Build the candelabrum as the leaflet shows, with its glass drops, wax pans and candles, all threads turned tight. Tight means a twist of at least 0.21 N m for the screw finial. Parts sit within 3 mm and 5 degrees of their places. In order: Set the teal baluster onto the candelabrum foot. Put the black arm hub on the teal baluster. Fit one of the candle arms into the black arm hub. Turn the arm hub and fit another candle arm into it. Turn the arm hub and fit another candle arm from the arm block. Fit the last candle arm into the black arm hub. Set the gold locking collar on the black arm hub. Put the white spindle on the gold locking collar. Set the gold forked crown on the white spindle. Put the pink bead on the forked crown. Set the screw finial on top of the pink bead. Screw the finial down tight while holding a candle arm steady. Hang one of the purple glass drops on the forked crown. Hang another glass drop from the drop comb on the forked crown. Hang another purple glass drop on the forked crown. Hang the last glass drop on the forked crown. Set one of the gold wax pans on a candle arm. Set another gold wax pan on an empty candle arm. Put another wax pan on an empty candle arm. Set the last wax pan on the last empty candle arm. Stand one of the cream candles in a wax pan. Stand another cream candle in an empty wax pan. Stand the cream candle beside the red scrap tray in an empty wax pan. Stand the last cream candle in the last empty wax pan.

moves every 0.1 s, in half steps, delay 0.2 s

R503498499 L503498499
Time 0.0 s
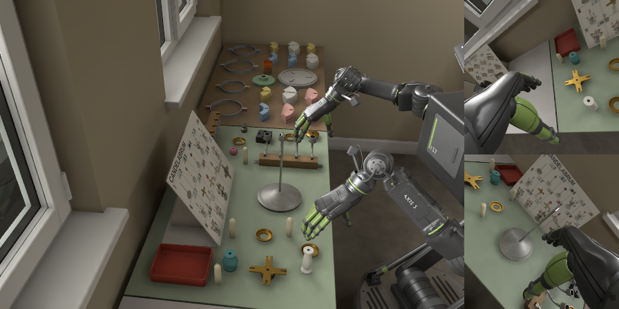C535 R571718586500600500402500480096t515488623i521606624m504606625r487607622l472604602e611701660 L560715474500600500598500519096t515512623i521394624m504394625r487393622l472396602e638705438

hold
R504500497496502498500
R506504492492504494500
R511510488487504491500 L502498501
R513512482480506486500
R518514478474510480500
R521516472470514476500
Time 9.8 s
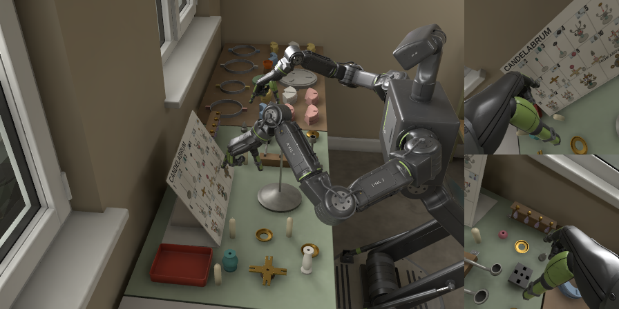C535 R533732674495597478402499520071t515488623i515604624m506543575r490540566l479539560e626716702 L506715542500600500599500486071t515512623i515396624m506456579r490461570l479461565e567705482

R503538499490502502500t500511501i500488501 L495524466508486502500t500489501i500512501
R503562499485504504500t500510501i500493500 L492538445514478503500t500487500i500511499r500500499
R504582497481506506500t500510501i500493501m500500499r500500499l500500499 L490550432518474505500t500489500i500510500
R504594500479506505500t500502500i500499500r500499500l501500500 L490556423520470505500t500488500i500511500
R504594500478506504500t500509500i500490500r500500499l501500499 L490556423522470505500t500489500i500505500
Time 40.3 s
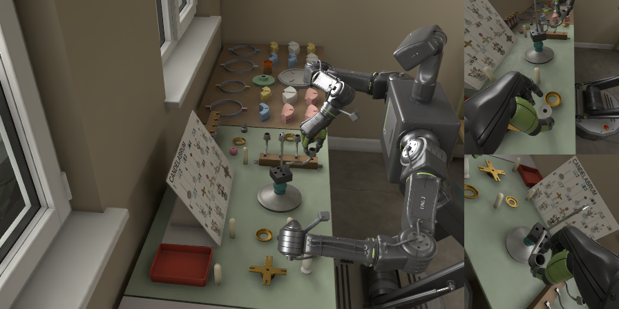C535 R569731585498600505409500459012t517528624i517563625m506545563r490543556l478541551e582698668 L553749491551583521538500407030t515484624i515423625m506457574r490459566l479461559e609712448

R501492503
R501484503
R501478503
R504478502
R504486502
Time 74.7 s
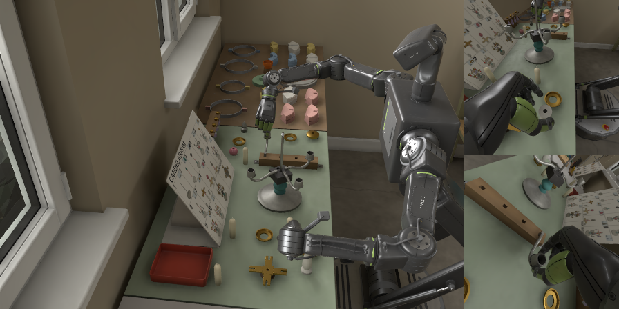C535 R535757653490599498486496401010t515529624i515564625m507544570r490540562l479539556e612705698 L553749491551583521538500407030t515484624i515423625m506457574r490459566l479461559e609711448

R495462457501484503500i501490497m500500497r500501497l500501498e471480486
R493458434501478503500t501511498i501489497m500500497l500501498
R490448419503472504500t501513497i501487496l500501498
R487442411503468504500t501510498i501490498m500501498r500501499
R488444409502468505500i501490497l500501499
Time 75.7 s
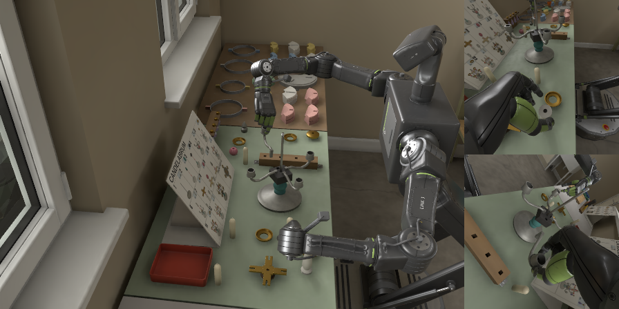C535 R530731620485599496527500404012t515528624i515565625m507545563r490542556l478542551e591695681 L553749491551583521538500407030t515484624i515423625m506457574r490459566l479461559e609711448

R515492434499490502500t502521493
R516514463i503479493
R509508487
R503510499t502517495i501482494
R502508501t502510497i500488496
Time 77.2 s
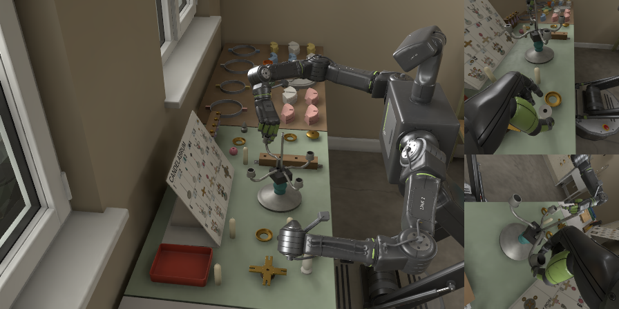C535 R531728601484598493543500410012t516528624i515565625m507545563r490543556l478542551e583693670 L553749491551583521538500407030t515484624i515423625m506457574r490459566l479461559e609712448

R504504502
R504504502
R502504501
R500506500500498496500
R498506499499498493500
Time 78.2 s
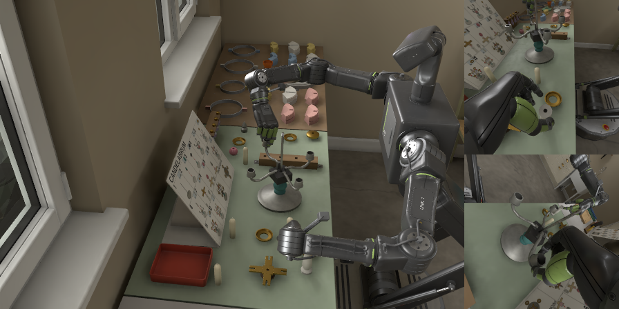C535 R531732600488599492544498410012t516528624i515565625m507545563r490543556l478542551e582695668 L553749491551583521538500407030t515484624i515423625m506457574r490459566l479461559e609712448

hold
R503498504t499510498
hold
hold
hold
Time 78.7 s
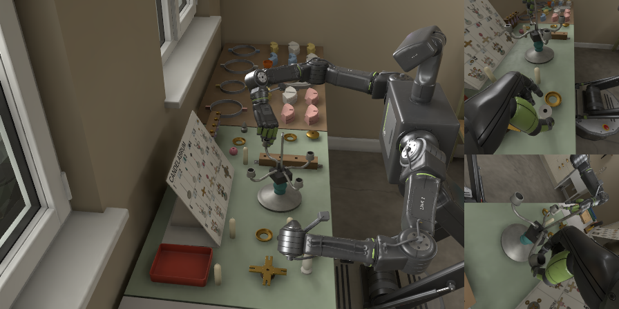C535 R531732600488599492544498410012t516528624i515565625m507545563r490543556l478542551e582695669 L553749491551583521538500407030t515484624i515423625m506457574r490459566l479461559e609712448

hold
R500506500502500496500
R496512498501500494500
R496514498501500494500
R500512500
R502510501
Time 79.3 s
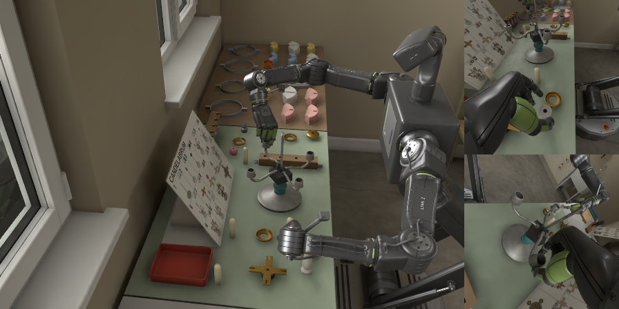C535 R530733600490599492543497410012t515528625i515564625m507545563r490543556l478542551e581696667 L553749491551583521538500407030t515484624i515423625m506457574r490459566l479461559e609712448

R504508502500502500500
R511504505500510500500
R521500508500520500500
R530498511498528499500
R538498510497534501500e536492557
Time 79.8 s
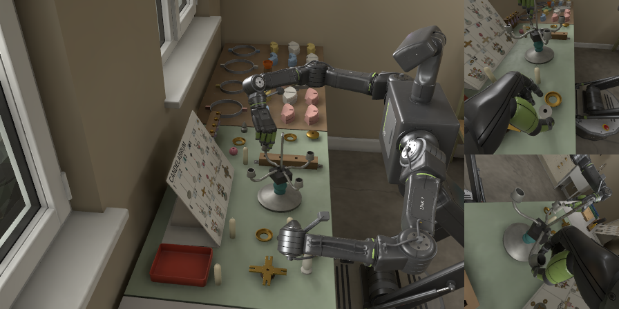C535 R530736601492599493540497409012t514528625i515564625m507545563r490543556l478542551e582697668 L553749491551583521538500407030t515484624i515423625m506457574r490459566l479461559e609712448

R540498509499538502500t501512497
R539496506500538500500t502514496i502488496
R539496502498538499500t502516496i503486496
R538498499498536499500t502518495i503483495
R534498499498530499500t502520494i503482494
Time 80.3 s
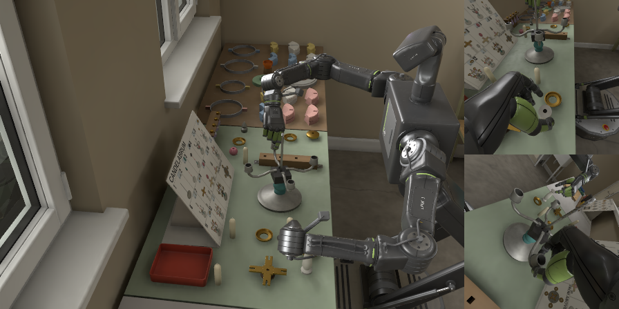C535 R539736603490599496510497401012t515528624i515564625m507545563r490543556l478542551e592696682 L553749491551583521538500407030t515484624i515423625m506457574r490459566l479461559e609712448

R525498499500524500500t501522493i502480493
R514498498500514500500i503480493
R506498501
Rt501515496i502486496
Rt501517495i502484495
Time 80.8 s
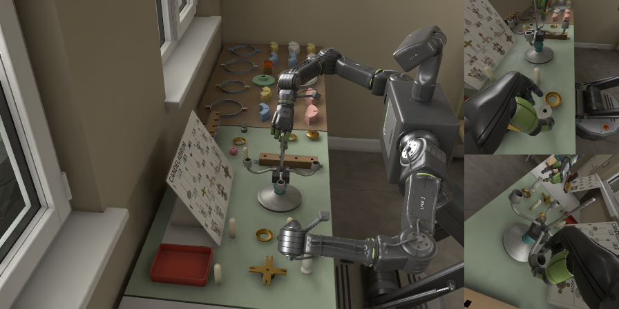C535 R547736603489599498484497401011t515528624i515564625m507545563r490543556l478542551e598693688 L553749491551583521538500407030t515484624i515423625m506457574r490459566l479461559e609712448

Rt502515496i502486496
Rt501509498i501492498 L504500502t500496500i501504500
Rt500503499i500497499 L504512502t500493499i501507499m500500499
Rt500499500i500501500 L503526499t500497500i500503500m499500500
Rt500497500i500503500 L503532499t500492499i500508499m500500499r500500499l500500499
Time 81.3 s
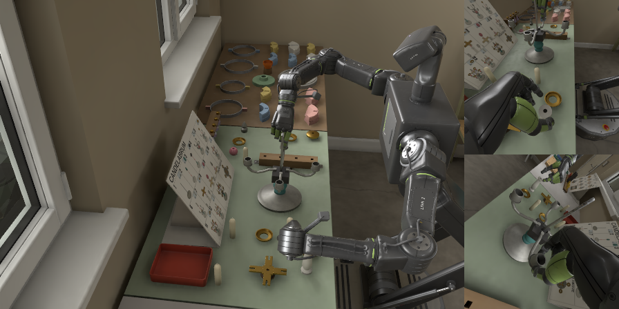C535 R547736603489599498484497401011t515528624i515565625m507545563r490543556l478542551e598693688 L553750491551583521538500407029t515484624i515423625m506457574r490459566l479461559e609712448

R504494502t500495500i500505500 L502532501t500502500i500499500m500500501r500500501l500500501
R508484506500502500500t500484500i500516500m500499505r500499502l501498502 L502524501t500502500i500498500
R517478515499502497500t500479500i500521500m500498507r500498506l501497503 L502514501r500500501l500500501
R537494537499504493500t500484500i500516500m500498507r500499504l500499504 Lt500501501
R558516558496508489500m499500506l500499503e560504546 L503500504
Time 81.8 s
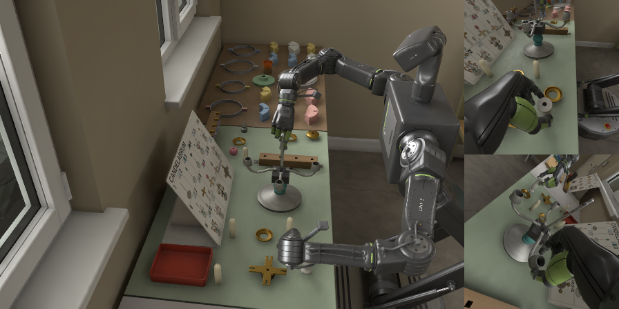C535 R547735603490599498484497401023t515521625i515572626m507544564r490543557l478541551e598693689 L553758491551583521538500407022t515479624i515428625m506457574r490459566l479461560e609714449

R569530566496510487500t500498500m499501504r500500502
R571532567496510487500m500501503l501500502
R569532568496510485500r500500502l501500502
R563532570496510485500r500500502
R557532574496510485500r500500502l500500502
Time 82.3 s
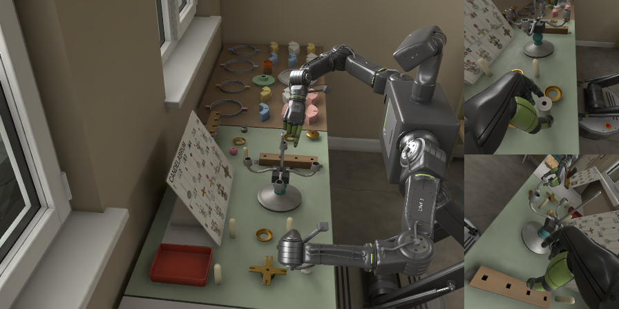C535 R562739617499600496477496403046t515505625i515588626m506543573r490541562l478539556e615695700 L553758491551583521538500407024t515480625i515426625m506457575r490459566l479461560e609715449

R552532578496510485500r500500502
R547534584496510485500l500500502
R538534589496510485500r500499501
R530532591496510485500r500499501
R523532592498508486500
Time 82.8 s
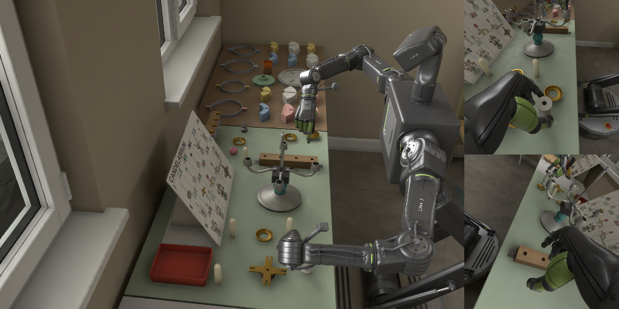C535 R577748637512599492467496406046t515505625i515588626m506543574r490541565l478539559e639699708 L553758491551583521538500407024t515480625i515426625m506457575r490459566l479461560e609715449

R517532594498508486500
R513532594496510485500
R512532596496510487500
R511534589497508487500
R509536563500506491500
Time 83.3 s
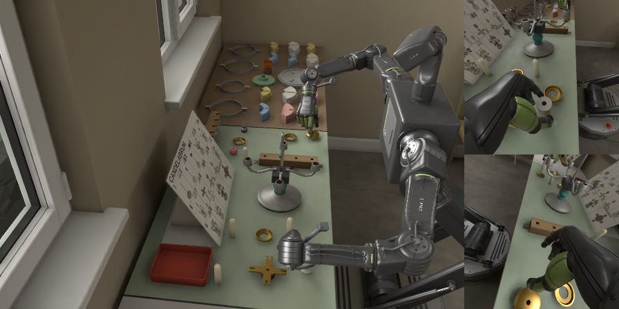C535 R584757662524596486458498409046t515505625i515588626m506543574r490540566l478539560e651699709 L553758491551583521538500407024t515480625i515426625m506457575r490459566l479461560e609715449

R505534534501504494500
R504520515
R500506504
hold
hold
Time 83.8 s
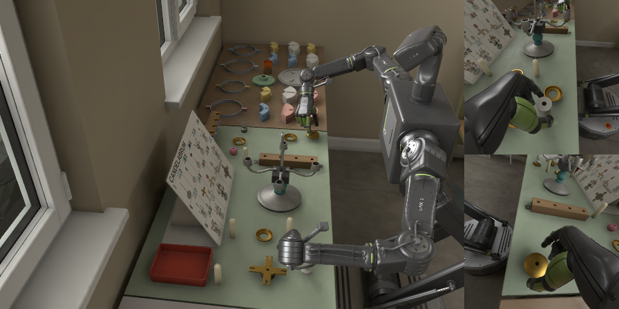C535 R586766677531594483453500412046t515505625i515588626m506543574r490540566l478539560e651700709 L553758492551584521538500407024t515480625i515426625m506457575r490459566l479461560e609715449

hold
hold
R499498497
R500498496 L501500498
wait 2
R500498500 L500498500
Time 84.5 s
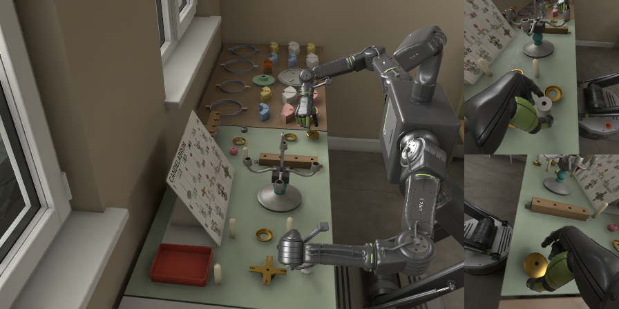C535 R585766676531594484453500412046t515505625i515588626m506543574r490540566l478539560e650700709 L553758491551584521538500407024t515480625i515426625m506457575r490459566l479461560e609715449

hold
R500506500
R502520501
R502530501499500502500
R500526500
R500516500
hold
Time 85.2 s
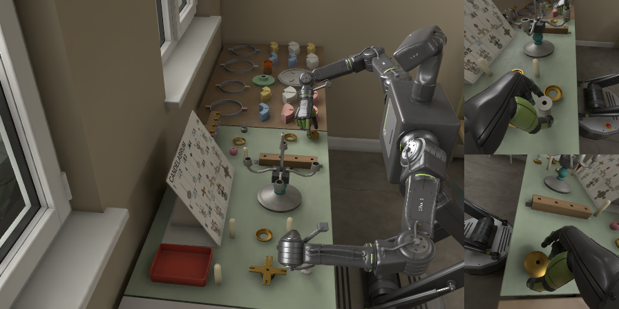C535 R585770676530594483453499412046t515505625i515588626m506543574r490540566l478539560e650701709 L553759491551584521538500407024t515480625i515426625m506457575r490459566l479461560e609715449

hold
R502498501
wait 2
R500500500t500503500i500496500
R500502500
hold
Rt500503500i500496500
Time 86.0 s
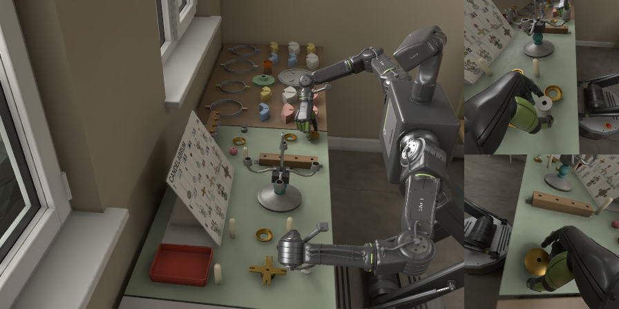C535 R585772677530594483453499412045t515505625i515587626m506543574r490540566l478539560e649701709 L553758491551584521538500407024t515480625i515426625m506457575r490459566l479461560e609715449

Ri500496500
Rt500503500i500496500
Rt500503500i500495500
Ri500495500
Rt500503500i500499500
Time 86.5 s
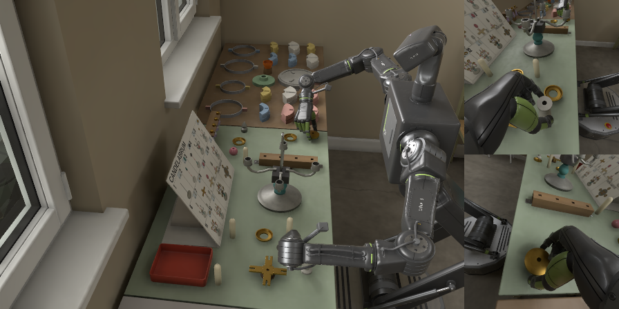C535 R585772677530594483453499412036t515510625i515580626m506543574r490540566l478539560e649701709 L553758491551584521538500407024t515480625i515426625m506457575r490459566l479461560e609715449

Ri500497500
Rt501509499i501490498m500500498r500500498l500501498
Rt502515498i502483497m500500497r500500497l501500497
R503496499t501517498i502483497m500500497l501501497
R501492498t501519498i502482497m500500497r500500497l501501497
R498474495m500500497r500500497
R494456486500502500500m500500497l500500498
R480444463500510500500m500500497r500500497l500500498
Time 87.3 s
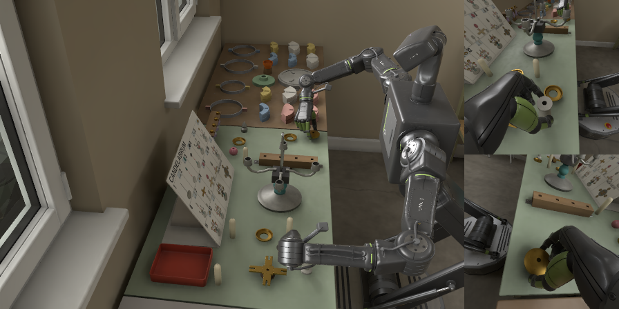C535 R585772676530594483453499412034t515512624i515577625m507544570r490540562l479540556e649701709 L553758491551584521538500407024t515480625i515426625m506457575r490459566l479461560e609715449

R468440439500514500500e492488503
R461438426500516500500m500500497r500501497l500501498e481488502
R460438424500518500500
R460440424498518499500
R462440425498516499500m500501498r500501498l500501498
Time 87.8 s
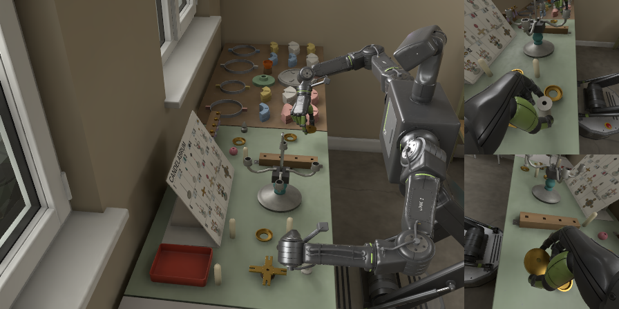C535 R578757663528594481444500417034t514512625i515577625m507544565r490541558l478541553e648699709 L553759491551584521538500407024t515480625i515426625m506457575r490459566l479461560e609715449

R462440425500516500500
R460440424500518500500
R462440425500518500500r499502499
R462440425499518502500e445480488 Le500500500
R462440425497518501500e443476485
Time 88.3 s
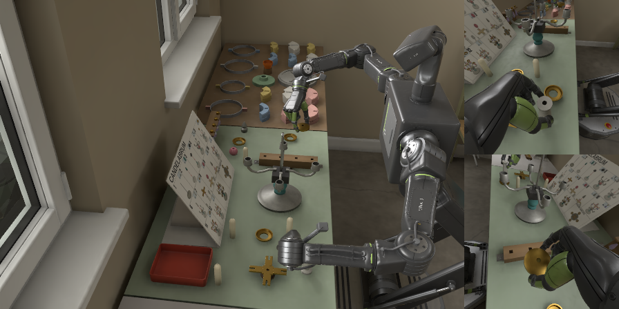C535 R568743644526594477433500426034t514512625i515577625m507545563r490542556l478542551e638697708 L553759491551583521538500407024t515480625i515426625m506457575r490459566l479461560e609715449

R462440425498516499500e437474479
R461440426500516500500e431470472
R461440426500518500500e435466469
R462438425499518502500e434460462
R464440426499518502500
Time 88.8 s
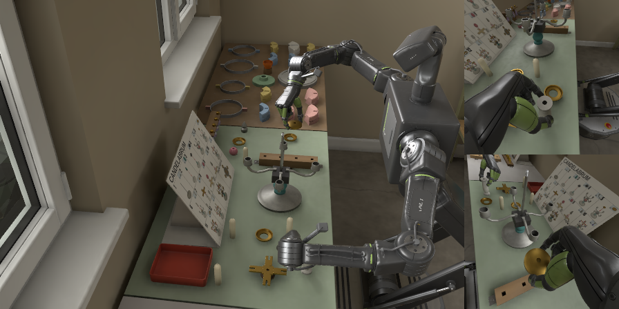C535 R556725621522594473421501438034t514512625i515577625m507545563r490543555l478542551e621691703 L553759491551583521538500407024t515480625i515426625m506457575r490459566l479461560e609715449

R464440426500518500500t502519498
R464440426500518500500
R463440427499518502500
R463440427497516501500e449450436
R466444434498514499500e458448436
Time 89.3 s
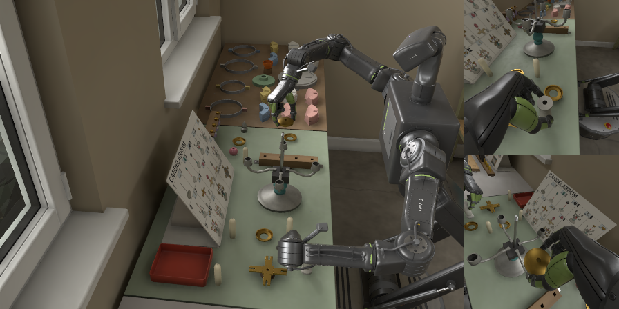C535 R545710600517594470412501452034t515512625i515577625m507545563r490543555l478542551e603679690 L553759491551583521538500407024t515480625i515426625m506457575r490459566l479461560e609715449

R473452444500514500500e466458443
R486472461
R499488479499504502500
R503496495
hold
